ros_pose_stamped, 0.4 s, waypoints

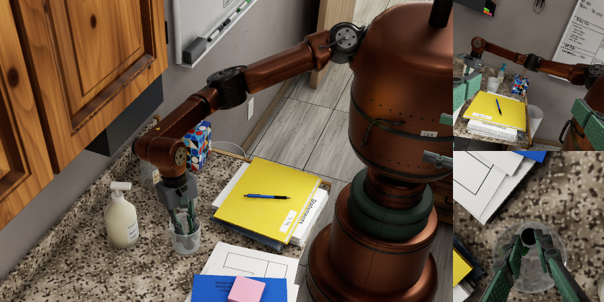R 682 -476 50, 6 19 -98, 85 -52 -5, 23. L 443 63 397, -12 -99 -7, -99 11 8, 138. Camera 1582 31 1192, -71 -31 -63, -41 91 1
right_pose: {position: {x: 0.6820, y: -0.4757, z: 0.0497}, orientation: {x: -0.869, y: -0.485, z: -0.071, w: 0.069}}
right_gripper: {position: 0.0227}
left_pose: {position: {x: 0.4429, y: 0.0626, z: 0.3969}, orientation: {x: 0.508, y: -0.526, z: 0.431, w: 0.528}}
left_gripper: {position: 0.1380}

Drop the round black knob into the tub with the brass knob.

right_pose: {position: {x: 0.6819, y: -0.4764, z: 0.0379}, orientation: {x: -0.869, y: -0.485, z: -0.072, w: 0.068}}
left_pose: {position: {x: 0.4427, y: 0.0627, z: 0.3973}, orientation: {x: 0.507, y: -0.527, z: 0.431, w: 0.528}}
